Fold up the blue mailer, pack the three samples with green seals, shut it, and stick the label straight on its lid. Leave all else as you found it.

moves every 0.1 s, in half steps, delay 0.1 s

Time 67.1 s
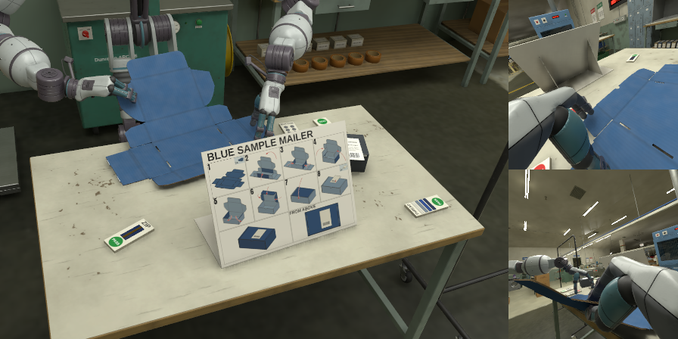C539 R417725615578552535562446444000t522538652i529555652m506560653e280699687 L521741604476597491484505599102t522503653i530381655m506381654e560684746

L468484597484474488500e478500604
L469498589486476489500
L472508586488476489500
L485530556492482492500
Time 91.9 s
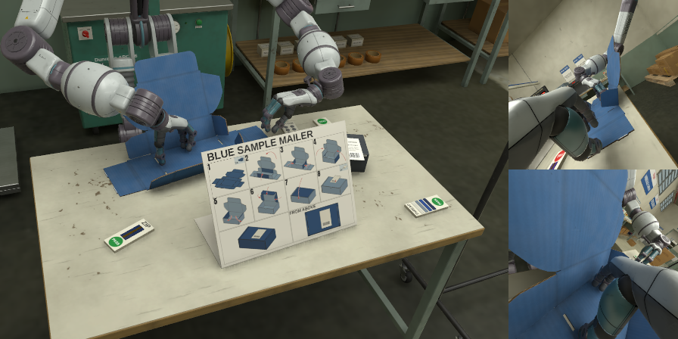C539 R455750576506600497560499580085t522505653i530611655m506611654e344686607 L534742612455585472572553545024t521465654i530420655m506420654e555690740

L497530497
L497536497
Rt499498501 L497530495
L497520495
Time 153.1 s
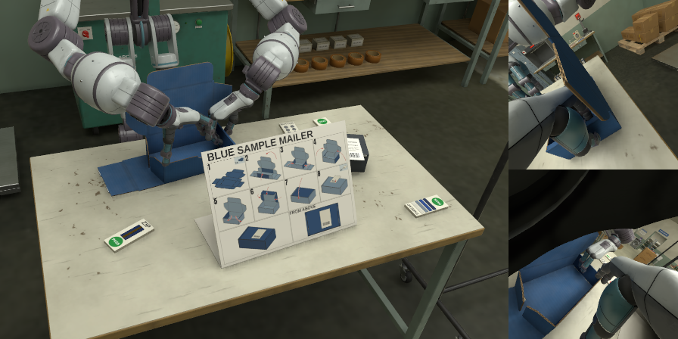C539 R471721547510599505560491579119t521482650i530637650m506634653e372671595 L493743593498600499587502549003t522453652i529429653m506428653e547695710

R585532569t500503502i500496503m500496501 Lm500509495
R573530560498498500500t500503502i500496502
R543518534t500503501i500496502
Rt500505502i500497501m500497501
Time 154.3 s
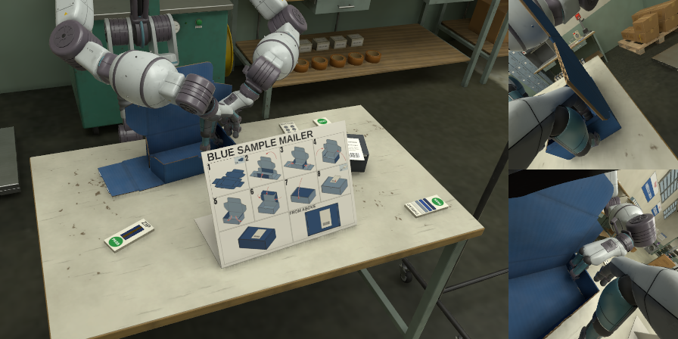C539 R490727562509600497553497585119t521488652i529628654m506628655e383675599 L493743593498600499587502549003t522453652i529429653m506429652e547694710

hold
hold
Re494486490
Re486470478
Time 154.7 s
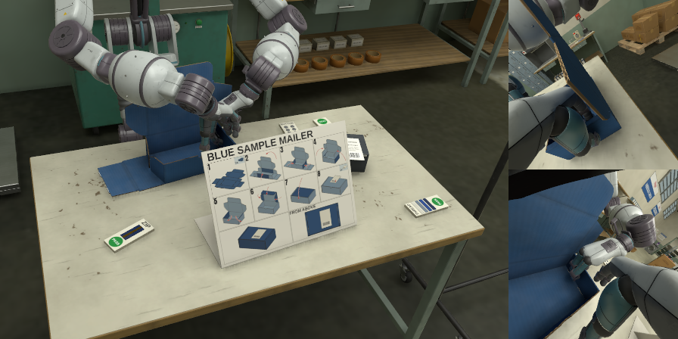C539 R490727562509600498553497585119t521488652i529628654m506628655e383675599 L493743593498600499587502549003t522453652i529429653m506429652e547694710

Re483460474
R498502502e485458476
Re487456477
Re489454477
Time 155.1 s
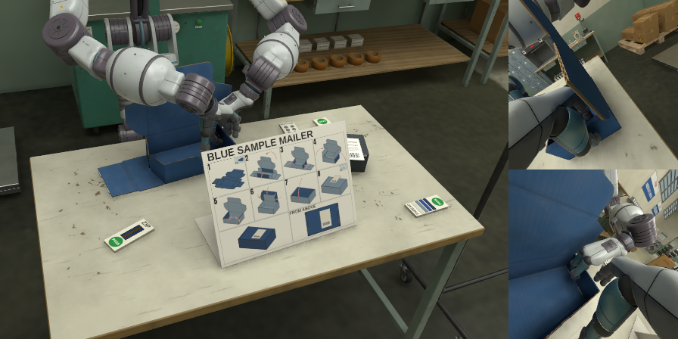C539 R490727562509600497553498585119t521488652i529628654m506628655e380667594 L493743593498600499587502549003t522453652i529429653m506429652e547695710

R498502500502500500500e493456478
R500500500e494456480
Re497468487 Lt502476490i500514495m501510495
hold
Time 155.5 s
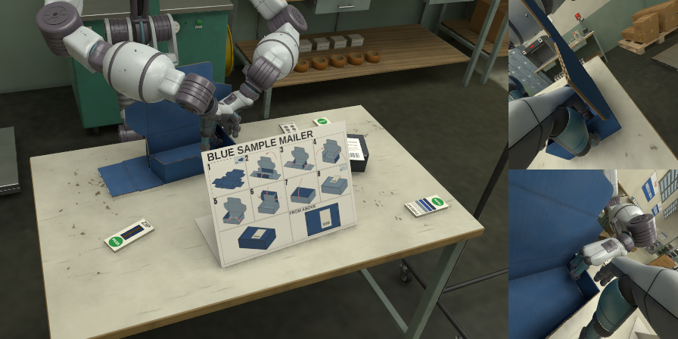C539 R490727562509600497553498585119t521488652i529628654m506628655e379658589 L493743593498600499587502549003t522453652i529429653m506429652e547695710

hold
hold
R501508496500498498500 Lt502479492i499512495m500509495
R503514495500496498500 Lt501484495i499509497m500507496
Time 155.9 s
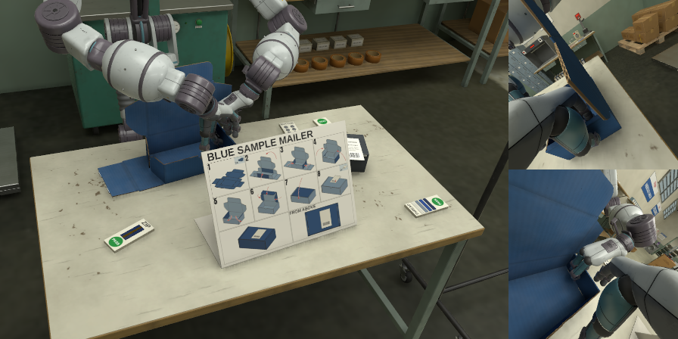C539 R490727562509600498553497585119t521488652i529628654m506628655e379656589 L493743593498600499587502549003t522453652i530429653m506429652e547695710

R503520497 Lt501488496i500507498
R502520498 Lt500490497i500505499m501505498
R498524498 Lt500492497i500504498m501504498
R496526499 Lt500493498i500503499m501503499
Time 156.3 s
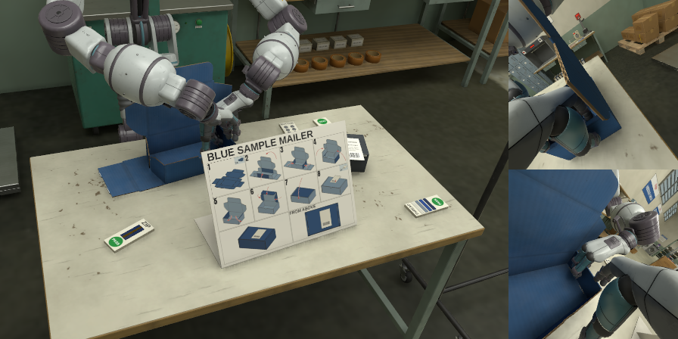C539 R491731561510600498552497586119t521488652i529628654m506628655e381658590 L493743593498600499587502549004t522453652i530429654m506429652e547695710

R495530497 Lt500494498i500502499
R494536499m500498500 Lt500495499m500502499
R496534499i501497501m501496500 Lt500498500i500501500m500501500
Ri502496502 Lt501500500i499500500m499500500
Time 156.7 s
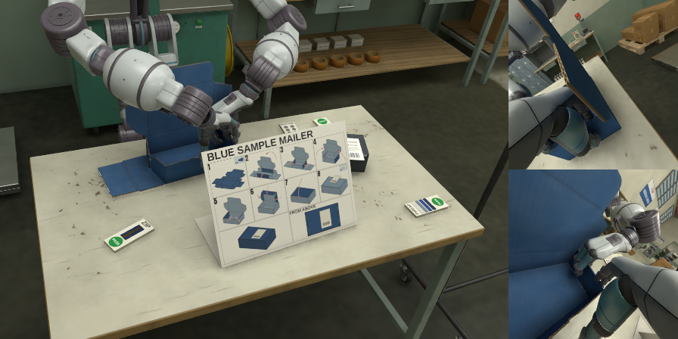C539 R490733561512599501551493585119t521488652i528631653m505632654e381660591 L493743593498600499587502549005t521454652i530428654m506428653e547694710

Ri503495502m502493501 Li500499500m500499500
Ri503494502m503492502 Lt501500500i500499500m500499500
Ri503494502m503491503 Lt500500499i500498500m500498500
Ri503493502 Lt500501499i500498500m500498500
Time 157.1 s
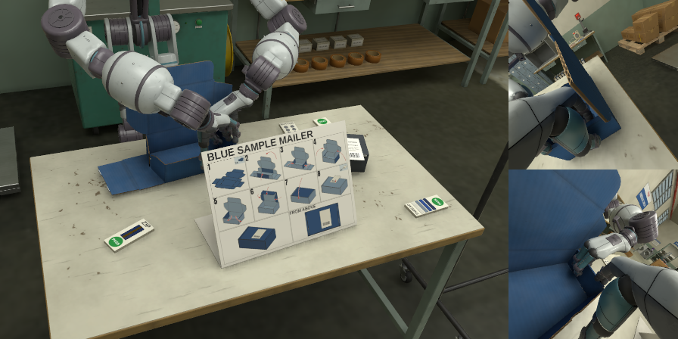C539 R490734561514599503552490585119t521488652i529631653m505633653e381661591 L493743593498600499587502549008t522456653i529427654m506427653e547695710

Rm502491503
R498526500i503494502m502490503
Ri503494502 Lt500502500
Ri502493502m502490502 Lt500503501i500499500m500499501
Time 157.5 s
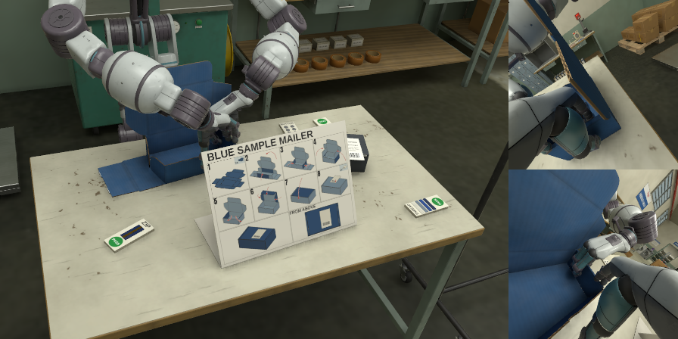C539 R490733561514599503552490585119t521488652i530629654m506630654e381661591 L493743593498600499587502549011t522457652i529425654m506425653e547695710

Ri502492502 Lt500503501i500498500m500498501
Ri501491502 Lt500503501i500498501m500498501
Ri501490502m502490502
R497524497i501489503 Lt500499501m500500501
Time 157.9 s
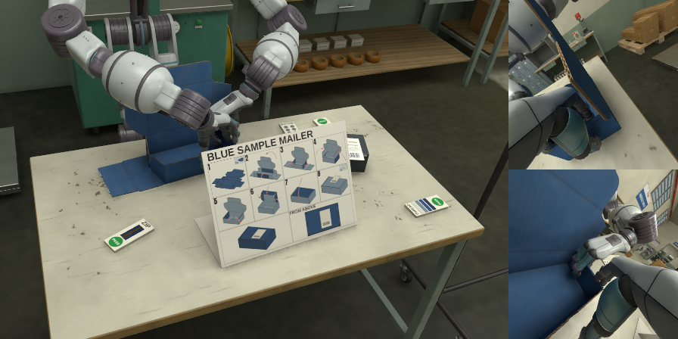C539 R490733561514599503552490585119t521488652i530627654m506629654e381661591 L493743593498600499587502549016t521460653i529424654m506424654e547695710

R498508498i501487503 Lt500495500i501504500m500504501
R500490498i501486503e496474489 Li501506500
R504480501m501492501 Lt500494500i500506500m500505500
R508478502i499493501m501495500 Lt500495500i500501499m500501499
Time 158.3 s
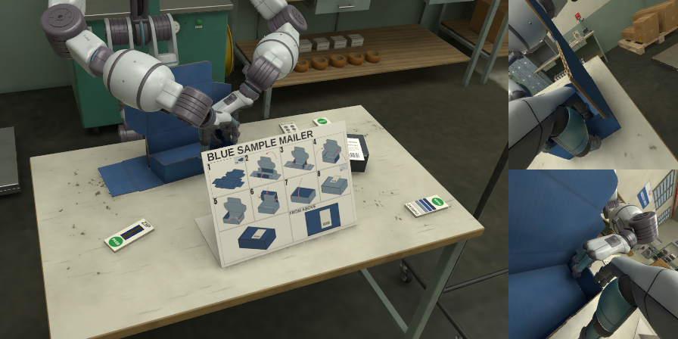C539 R491732562512599502552492585114t521488652i531620656m507625656e381660590 L493743593498600499587502549011t522457653i530426655m506425655e547695710

R507492506i499509499m499503499 Lt500499499i500502499m500502499
R503510503i499513498m499507499 Lt501496498i500503499m500503498
R500524500i499512497m499507499 Lt501493497i500506498m500505498
R497530497 Lt501491497i500506498
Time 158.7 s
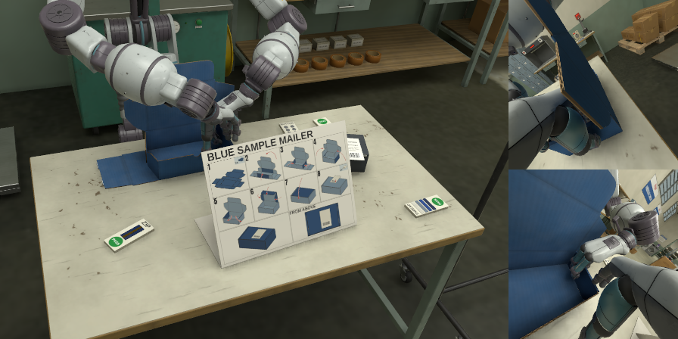C539 R492730562510599498552496586115t521488652i530622656m507624655e381658590 L493743593498600499587502548008t521456653i530429654m506426655e547694710

R495532497
R492536498i500501500 Lt500494498i500503499m500502499
R496534501 Lt500498500i500501500m500501500
Ri502495502 Lt500501500i500499500m500499500
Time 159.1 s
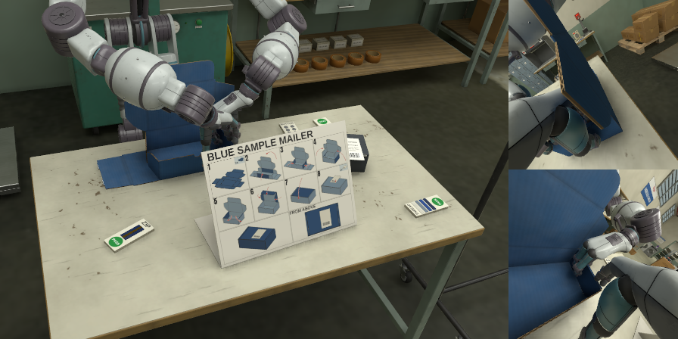C539 R491733561511599500551494586119t521488652i528632652m506628655e382660591 L493743593498600499587502549006t521456653i530430654m506428654e547694710

Ri503492503
Ri504491504 Lt500501500i500499500m500498500
Ri504489504 Li500498500
Ri504488504m499500500 Lt501503500i500496500m500497500
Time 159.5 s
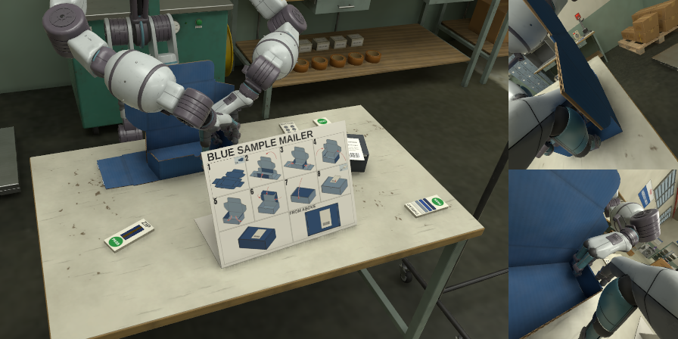C539 R491734561512599502552492585119t521488652i527634652m506628655e382661591 L493743593498600499587502549009t521457653i530429654m506426655e547694710

Ri504488504 Li500497500
Ri504488504 Li500497500m500498500
Ri504489504 Lt500501500
Ri504489504m501500500 Li500498501
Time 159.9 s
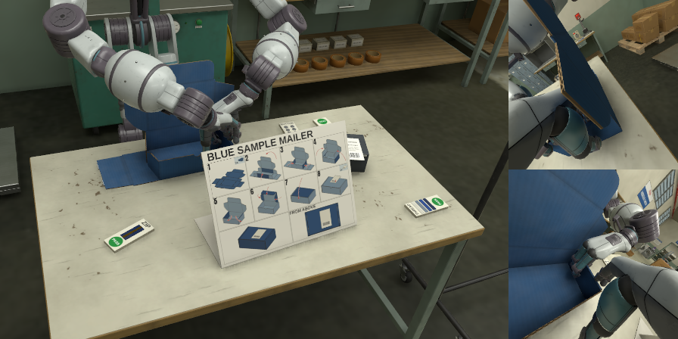C539 R491733562513599503552491585119t521488652i529630653m505628655e382661591 L493743593498600499587502549015t522460653i530425654m506423655e547694710

Lt500501500
Ri504488504
Ri503487504 Li499499500
Ri503487504
Ri503486504
R495524495i502486504 Lt500499500i500503500m500502500
R497506497 Lt500496500i500506500m500505500
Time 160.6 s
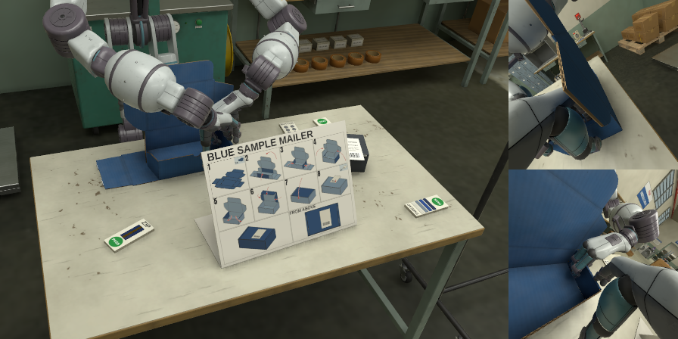C539 R491733562513599503552491585119t521488652i531630654m506628655e382661591 L493743593498600499587502549017t522461653i529423655m506423655e547694710

R498488498i502486504 Lm500505500
R495478495i502487504e489474487 Lt500496500i500506499m500500499
R490478491e488474489 Lt499496500i500500499m500499499
R493494496i498504499e495490495 Lt499501500i500501500m500501500
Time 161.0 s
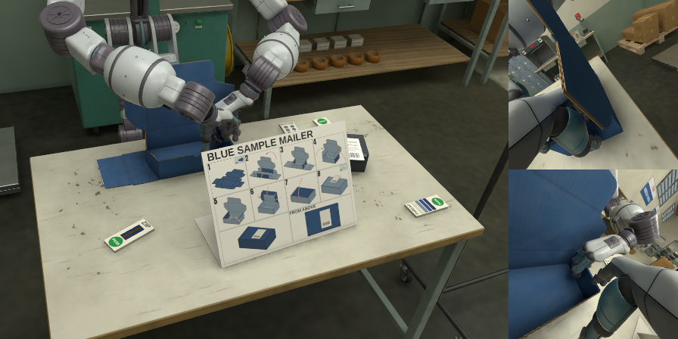C539 R490730561510599499552495585114t521488652i533616657m506628655e381659590 L493743592498600499587502549009t522457653i530429655m506426654e547695710

R498512502i498511497 Lt500498499i500502500m500503500
R498528500i498511497 Lt501495498i500506499m500505499
R497530495 Lt501492498i500506498
R497530497 Lt501492498
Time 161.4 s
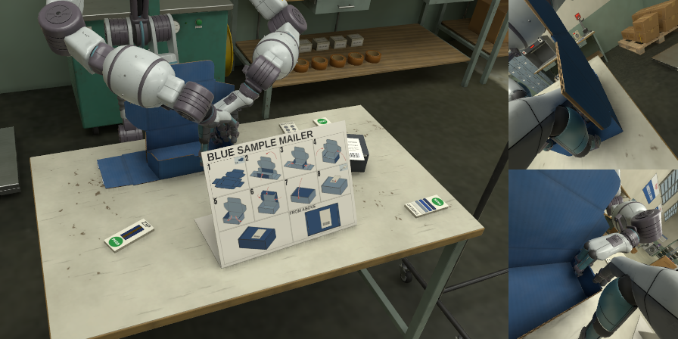C539 R490732560510599498552496586119t521488652i531625655m506629654e380658590 L493743592498600499587502549007t521457653i530430654m506427654e547695710

R494534499i499502499 Lt500494498
R494534501m500497501 Lt500498500i500501500m500501500
Ri500501500m500496502 Lt500501500i500499500m500499500
Rm501495502 Li500498500
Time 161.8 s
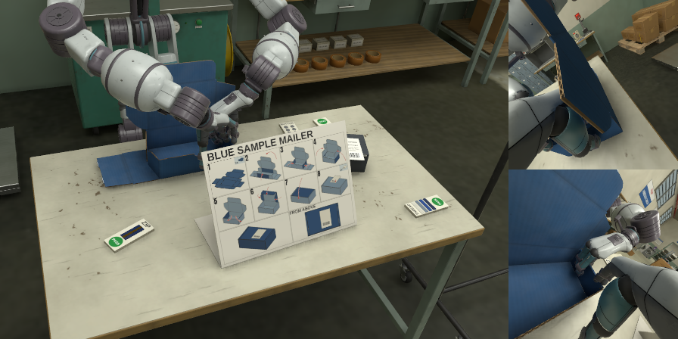C539 R489733560513599501551492585119t521488652i529627654m505631653e380660591 L493743593498600499587502549007t521457653i530431654m506428654e547694710

Lt501501500i500498500m500498500
Rm502493502 Li500498500m500498500
Ri502499500m503492503 Lt501502499i500496500m500496500
Rm503491503 Lt501507499i500491500m500493500
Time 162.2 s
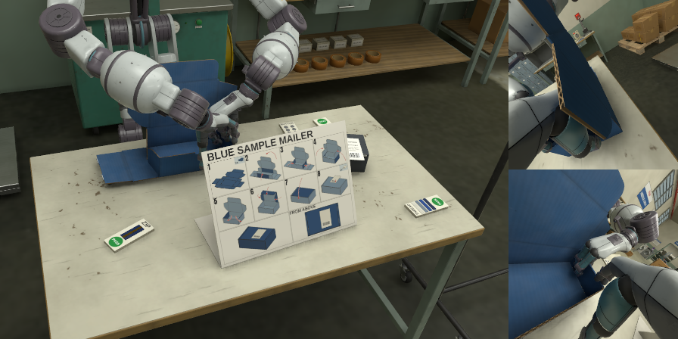C539 R489734560514599502552491585119t521488652i528630653m504633653e380661591 L493743593498600499587502549011t521459653i530429654m505426654e547695710

Ri502498501m503490503 Lt501512499i500488500m500491500
Ri502498501m503489503 Lt500509500
Ri502498501m504489503 Lt500503501
Rm504488503
